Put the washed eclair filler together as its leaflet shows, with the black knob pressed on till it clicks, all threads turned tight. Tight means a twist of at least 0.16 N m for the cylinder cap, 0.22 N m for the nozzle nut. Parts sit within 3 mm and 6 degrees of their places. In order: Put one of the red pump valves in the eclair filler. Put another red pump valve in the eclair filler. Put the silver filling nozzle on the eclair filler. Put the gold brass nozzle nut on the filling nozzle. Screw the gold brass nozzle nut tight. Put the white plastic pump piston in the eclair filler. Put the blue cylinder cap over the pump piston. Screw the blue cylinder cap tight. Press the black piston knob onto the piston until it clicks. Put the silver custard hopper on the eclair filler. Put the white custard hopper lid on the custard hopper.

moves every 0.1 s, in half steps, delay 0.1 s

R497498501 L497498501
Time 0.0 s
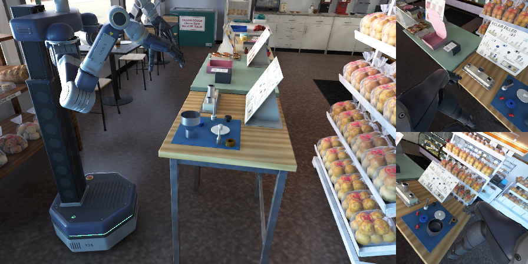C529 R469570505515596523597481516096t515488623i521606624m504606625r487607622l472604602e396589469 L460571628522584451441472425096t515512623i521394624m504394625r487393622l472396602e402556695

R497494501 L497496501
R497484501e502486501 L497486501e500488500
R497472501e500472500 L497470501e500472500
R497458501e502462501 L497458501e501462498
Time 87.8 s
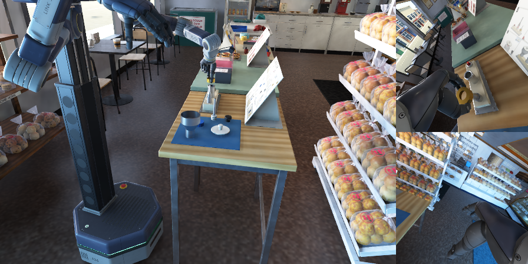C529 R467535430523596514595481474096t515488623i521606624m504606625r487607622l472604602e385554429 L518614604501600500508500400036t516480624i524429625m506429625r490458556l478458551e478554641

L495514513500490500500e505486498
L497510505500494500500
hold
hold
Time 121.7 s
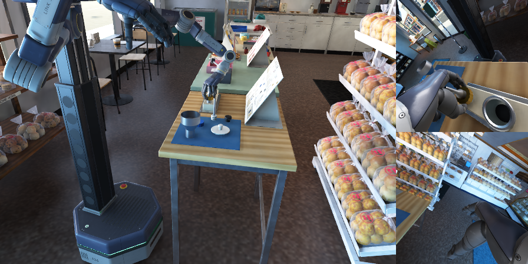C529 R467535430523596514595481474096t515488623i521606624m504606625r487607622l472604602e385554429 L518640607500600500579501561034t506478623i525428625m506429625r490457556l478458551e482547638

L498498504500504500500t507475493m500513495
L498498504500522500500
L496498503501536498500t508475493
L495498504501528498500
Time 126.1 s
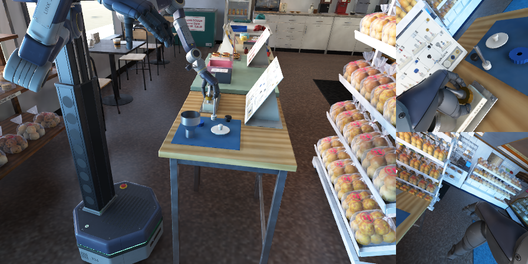C529 R467535431523596514595481474096t515488623i521606624m504606625r487607622l472604602e385554429 L518640607500600500413500549040t515482625i524427626m506426625r490460566l478461560e467526657

L498500499500550500500t500491498i499505499m500503499r500500499l501500499
L498500499500580500500t501480495i499510497m500508497r500500497l501500497
L498498504498596499500t502470492i498514497m500512496
L498498504498600499500m500512496r500500497l501500497
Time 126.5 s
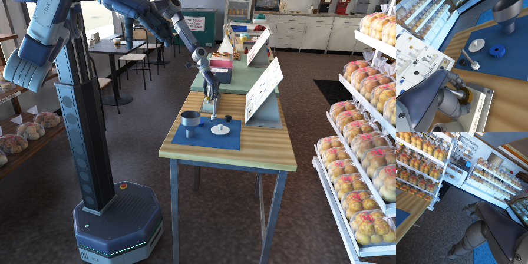C529 R467535431523596514595481474096t515488623i521606624m504606625r487607622l472604602e386554429 L517641607500600500443500582037t518480624i524428625m506428625r490460564l479461558e462532661

L503498504501600498500t497472492i498514497m500513496r500500497l501500497
L502498501501600498500t491475492i499515496m500514495
L505498503501600498500t488476492m500515495r500500497l500500498
L510498503501598498500t485478493r500500497l500500498
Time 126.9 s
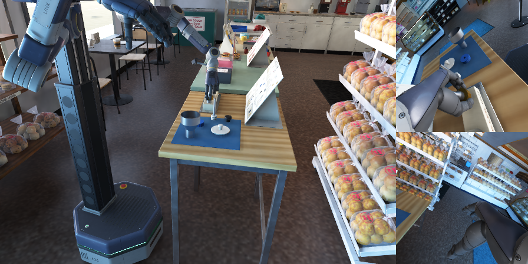C529 R467535430523596514595481474096t515488623i521606624m504606625r487607622l472604602e386554429 L516641607500600500514500599027t527473623i524433625m505428625r491460561l480461555e466542657

L514496503499566497500t483481494i499508498m501515495l500500498
L517496498498526499500t492482494i498507498m500513496r499499498l500499498
hold
L518494496t491481493i498510497m500517495
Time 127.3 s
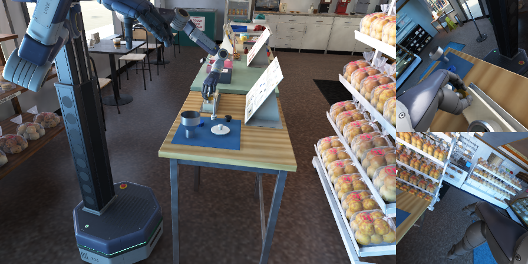C529 R467535431523596514595481474096t515488623i521606624m504606625r487607622l472604602e386554429 L515641608498600499550501586020t528467622i523436624m506428625r490460558l479460552e475546648

Lt492484495i499509498m500514496r500499499l500499499
Lt496494498i500504499m500506498
L518496496500500496500t499502500i500499500m499499500r500501500l500501500
Lt498503501i500498500m500498500r500501501l500501501
L515496497502498496500t497504501i499497500m500497500
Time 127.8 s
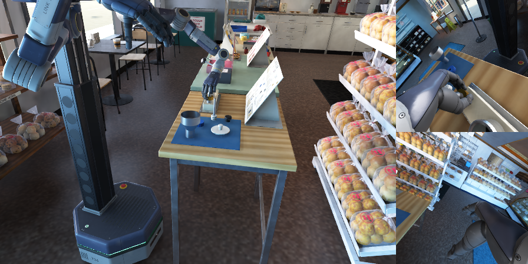C529 R467535431523596514595481474096t515488623i521606624m504606625r487607622l472604602e386554429 L515641608498600499551501586020t531466621i524435624m506428625r490459557l478459551e475546647

Lt496505501i499498500m500496500
Lt492514502i499492500m500491500r500500503l501500502
L504496497499494497500t486518502i499490500m500491500r500500504l501502503
L502498496499488497500t484518501i499490500m500496500r500501504l501501505
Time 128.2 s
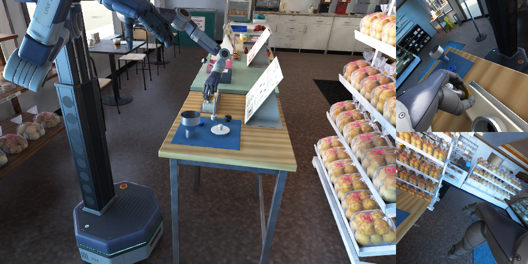C529 R467535430523596514595481474096t515488623i521606624m504606625r487607622l472604602e386554429 L517641608499600500551500586035t530474623i524427625m506422625r490460558l478460553e476545647

Lt489508500i500495500m500501500r500499504
L497498501500496500500t495500500i500500501m500503500r500499504l500500503
Lt499497500i500502500l500499502
Lr500500502l500500501
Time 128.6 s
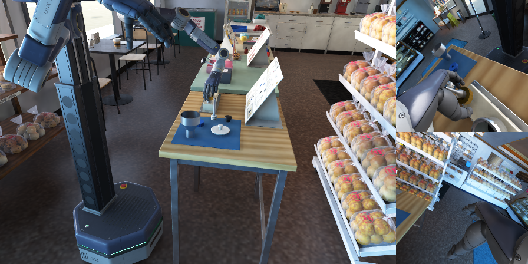C529 R467535430523596514595481474096t515488623i521606624m504606625r487607622l472604602e385554429 L518640607500600500546500589056t515489624i523418625m506419625r490460564l479461558e475545648

Ll500500501
Ll500500501
hold
L496498500
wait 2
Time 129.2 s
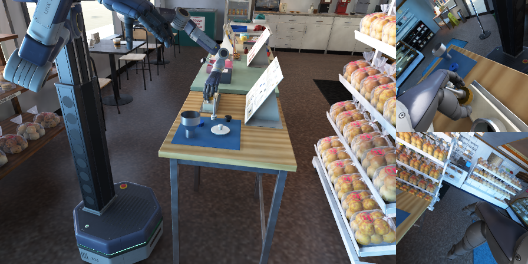C529 R467535431523596514595481474096t515488623i521606624m504606625r487607622l472604602e385554429 L517640607500600500546500589052t515487624i523420625m506420625r490460566l479461560e474545648

hold
L498500499500502500500t500495500i500505500m500505500
hold
L497500501500504500500m500505500
L497498501500506500500t500496500i500504500m500505500
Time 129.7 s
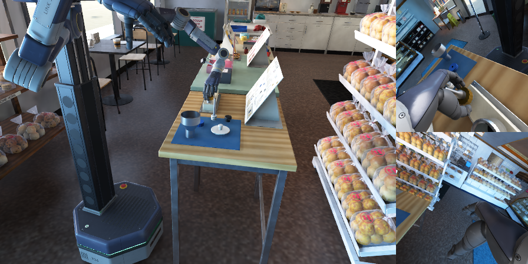C529 R467535431523596514595481474096t515488623i521606624m504606625r487607622l472604602e385554429 L517640607500600500547500588045t515484624i523424625m506423625r490460566l479461560e475545648

L497498501500506500500t500496500i500504500m500505500
L497498501500508500500t500501500i500504500m500505500
L497498501500520500500i500501500m500500499
L499498502500532500500t500488498i500504499m500506498r500500499l500500499
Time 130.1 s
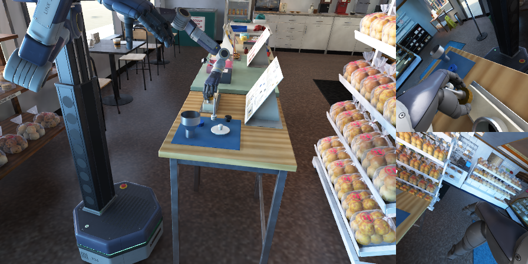C529 R467535431523596514595481474096t515488623i521606624m504606625r487607622l472604602e385554429 L517640607500600500551500586040t515482624i523427625m506427626r490460566l479461560e475545647

L500500500500542500500t502474494i499510498m500511496r500500497l501500497
L500500500500542500500t503466490i499515497m500516495e519514467
L497498501500528500500t501468490i498515496r500500497l501499497
Lt498468490i498517496m500516495r500500497l501500497
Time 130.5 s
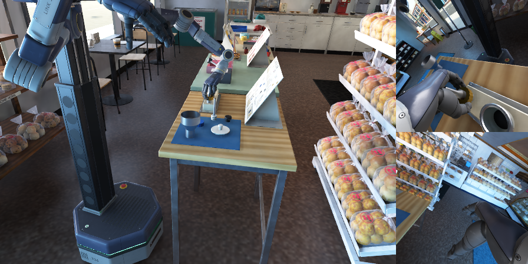C529 R467535430523596514595481474096t515488623i521606624m504606625r487607622l472604602e385554429 L518640607500600500573500569036t519479624i524428625m506428625r490460563l479461557e480547641

Lt496469490
Lr500500497l500500498
L496500503500502500500
L497500501500514500500t495468490i499516496r500499497l500500498
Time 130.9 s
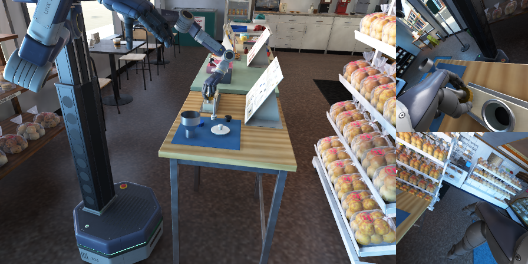C529 R467535430523596514595481474096t515488623i521606624m504606625r487607622l472604602e385554429 L517640607500600500575500566035t520479624i523428625m505429625r490460560l479461554e480547640

L497500501500526500500
L496500503500520500500l500499498
Lt494468489m501514495r499499498
hold
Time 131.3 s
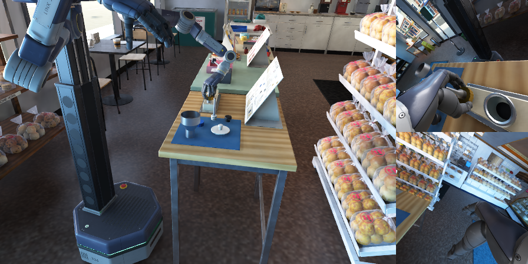C529 R467535430523596514595481474096t515488623i521606624m504606625r487607622l472604602e385554429 L518640607500600499582500557035t520479624i523428625m505430625r491459558l479461552e482547638

Lt492468489r499499499l500499499
Lt494476493i499512497m501510496
Lt497492498i500504499m500504499
Lt500501500i500499500m500499500l500501501
Lt500502500i500498500m500498500
Lt500503500i500497500m500497500
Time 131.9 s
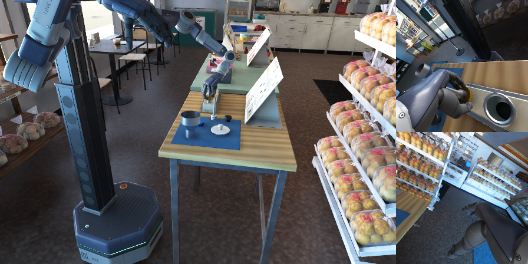C529 R467535430523596514595481474096t515488623i521606624m504606625r487607622l472604602e385555429 L517640607500600499583500556037t520480624i523427625m504429625r490458556l478459551e482547638

Lt500504500i500496500m500497500r500501500
L497498501500502500500t498508500i500492500m501490500r501501504l501501502
L498498499t496506500i500494500l501501505
L498498499500492500500m501494500r500499505
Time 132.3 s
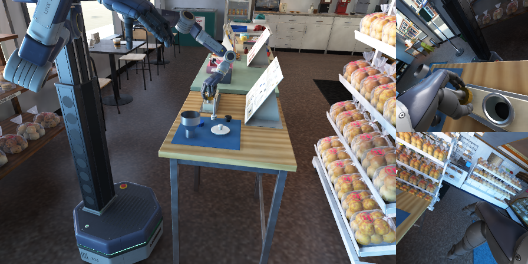C529 R467535431523596514595481474096t515488623i521606624m504606625r487607622l472604602e386554429 L517640608500600500583500556047t520485624i523423625m505424625r490459557l478460552e482547638

L498500499500454500500t497500500m501499500r500501505
L497500501501416498500r500501505l500500502
L498498504501398498500l500500502
L498496504498394499500
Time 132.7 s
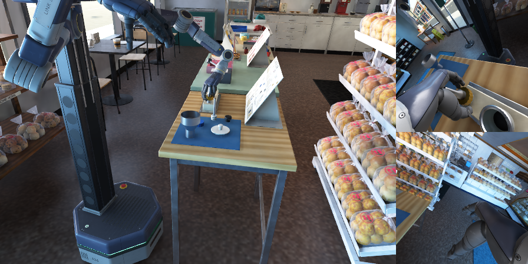C529 R467536430523596514595481474096t515488623i521606624m504606625r487607622l472604602e386554429 L517641607500600501561500579055t516488624i523419625m506418625r490460564l479461557e477547645

L498496499498392499500l500500502
L498498499498392499500
L498498499498394499500
L498498499498394499500
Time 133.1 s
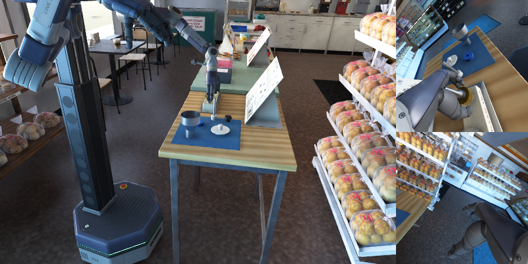C529 R467535431523596514595481474096t515488623i521606624m504606625r487607622l472604602e386554429 L517641608500600500486500599055t516488624i523419625m506418625r490460566l478461559e462543660

L499498497500394500500
L499496497498396499500
L500496500499416497500e554444456
L498498504501438498500e529480474
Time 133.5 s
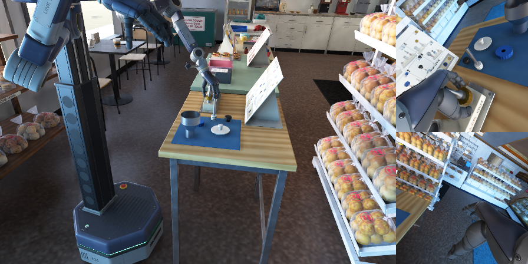C529 R467535431523596514595481474096t515488623i521606624m504606625r487607622l472604602e386554429 L517640607500600499420500560055t516488624i523419625m506418625r490460566l478461560e464529659

L495502504502450501500e516502486
L496500503502452501500e511514492
L500498500500436500500e501538503
L498500499500414500500e486582513
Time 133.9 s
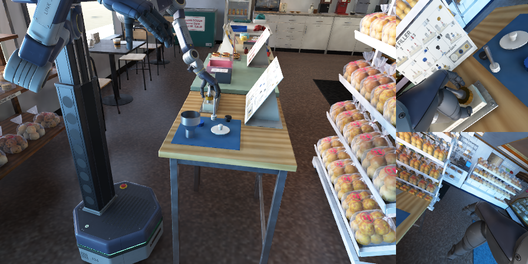C529 R467535430523596514595481474096t515488623i521606624m504606625r487607622l472604602e386554428 L517640607500600499402500522055t516488624i523419625m506418625r490460566l478461560e468528656

L496488500502430501500e475582518
L495470502502468501500e473540518
L499450502e476502517
L499436502e480474517
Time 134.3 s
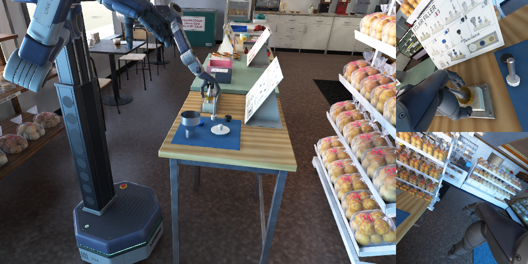C529 R467535430523596514595481474096t515488623i521606624m504606625r487607622l472604602e386554429 L517637607500600500403500476055t515488624i523419625m506418625r490460566l478461560e463541660

L499430502e491454509
L498432499e494444504
L500442500
L500454500
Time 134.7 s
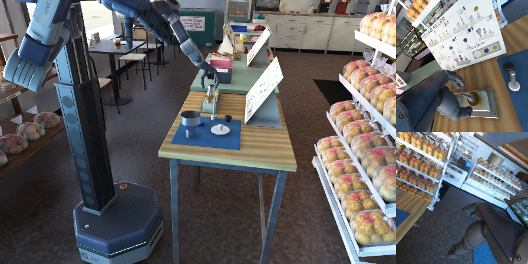C529 R467535431523596514595481474096t515488623i521606624m504606625r487607622l472604602e386554429 L517623607500600500403500476055t515488624i523419625m506418625r490460566l478461560e460532662

L497472501
L497488501
hold
hold
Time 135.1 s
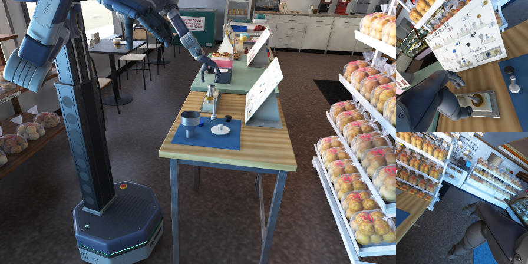C529 R467535430523596514595481474096t515488623i521606624m504606625r487607622l472604602e385554429 L517617607500600500403500476055t515488624i523419625m506418625r490460566l478461560e459527663

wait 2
Lt500501500i500497500m500502499
Lt500507501i498491501m499516493
Lt500516500i495483500m499529477
Lt499521499i494483500m500534462
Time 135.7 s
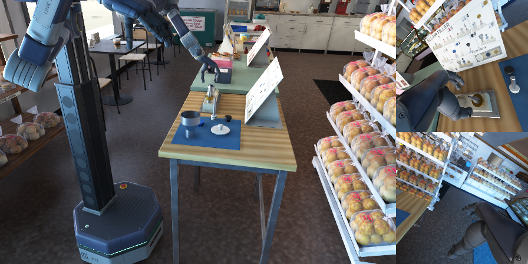C529 R467535430523596514595481474096t515488623i521606624m504606625r487607622l472604602e385554429 L517617607500600500403500476057t515492625i522413626m506428621r490460566l478461560e459527663

Lt500517498i494485498m501522461
hold
Lm501503490
Lm500500494
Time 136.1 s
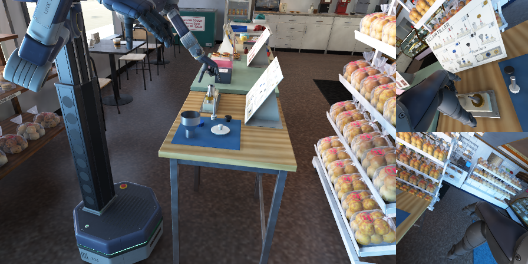C529 R467535430523596514595481474096t515488623i521606624m504606625r487607622l472604602e385554429 L517617607500600500403500476070t515511623i516396624m506456579r490460566l478461560e459527663

Lt500499500i500502500
L501496494497496501500t500491501i500510501
L502492483496492500500t500487501i500512501
L504492475488488496500t500485501
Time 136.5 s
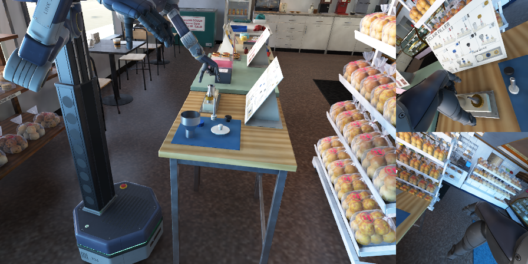C529 R467535431523596514595481474096t515488623i521606624m504606625r487607622l472604602e385554429 L517616606500600499403500474062t515507624i516404626m506456574r490460566l478461560e459527662

L504498471481486493500t499488500i499509499e503526499
L502502470477486493500t499488500i499510500
L500504469473488491500t500487500i500511500
L501506471471488487500t500488500i500512500
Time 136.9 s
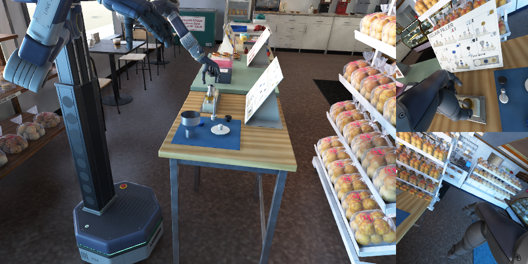C529 R467535430523596514595481474096t515488623i521606624m504606625r487607622l472604602e386555429 L519616600504599487406500466042t515492624i515414625m506456574r490460566l478461560e460532662

L501506471469488486500t500490500i500510500
L501506471469486486500t500497499i500506499
L501508471472486485500t500503500i500502500
L501512467473486486500t500501500i500503500e474574493
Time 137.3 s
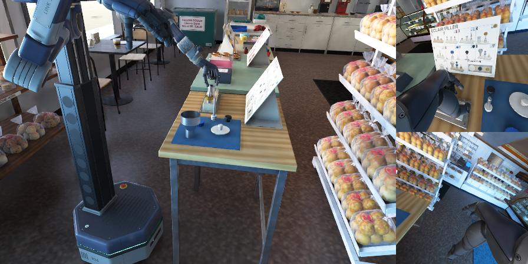C529 R467535431523596514595481474096t515488623i521606624m504606625r487607622l472604602e386554429 L520617592517592464410500456024t515480624i515427625m506456574r490460566l478461560e453546665

L502514461476484485500t501488498i501514497m500500498r500500499l501500498e482580482
L504516453483480489500t500496500i500501500m500501500r500500501l501500500e504582466
L504518444491478495500m500500501e529576448
L503518450498480499500m500500501l500500501
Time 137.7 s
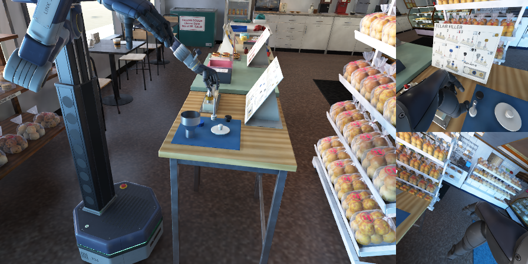C529 R467535431523596514595481474096t515488623i521606624m504606625r487607622l472604602e386555429 L521620582530584454417500445016t515476624i516433625m506457574r490460566l479461559e450562662

L502518465500484500500
L500512482
L497504496501496498500
hold
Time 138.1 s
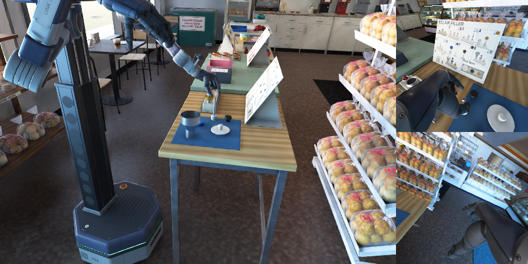C529 R467536430523596514595481474096t515488623i521606624m504606625r487607622l472604602e386554429 L522624575535583457422500437021t515478624i515428625m506456574r490460566l479461560e455572653

L497500501500500500500
Lt500498500i500502500
L499510502t500495500i500505500
L499524502t500495500i500505500
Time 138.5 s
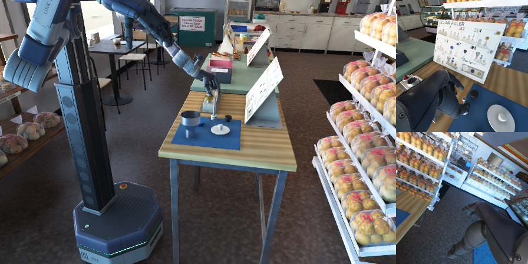C529 R467535430523596514595481474096t515488623i521606624m504606625r487607622l472604602e386554429 L522624575535583457423500437020t515478624i515429626m506457574r490460566l479461560e455573652

L499532502t500495500i500505500
L499534502498502499500t500496500i500505500e498508495
L498528504t500496500i500505500
L499518502t500496500i500506500
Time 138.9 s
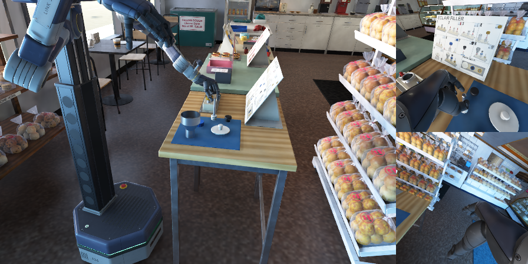C529 R467535430523596514595481474096t515488623i521606624m504606625r487607622l472604602e386555429 L522631575535583457422500437011t515472624i515435626m506457574r490460566l479461560e454575651

L497508501t500496500i500506500
Lt500496500i500506500
L497500501t500496500i501506500
Lt500496500i501506500
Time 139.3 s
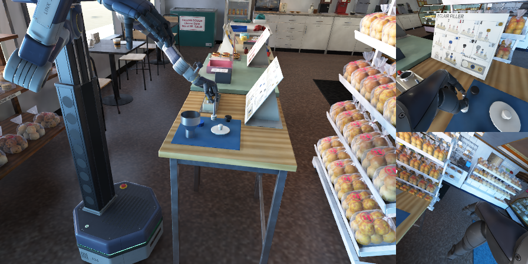C529 R467535430523596514595481474096t515488623i521606624m504606625r487607622l472604602e386554429 L522633575535583456422500437003t515467624i516442626m506457574r490460566l479461560e453576651

Lt500498499i501504498
Lt500494498i501508497m500500498r500500498l500500498
Lt501493498m500500497r500500497l501500497
Lt501491498i501508498m500500497
